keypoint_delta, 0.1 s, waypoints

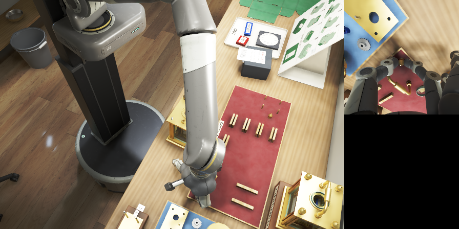R 70 850 282, 1 100 0, -35 0 94, 10, tips 0 -19 176, 30 113 166, 0 15 178, -30 114 166. Base. Camera 885, -1 83 56, 100 1 0

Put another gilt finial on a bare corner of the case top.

R500483499496499510503499491t500507498i500485509m500490496r500485509 B500500500
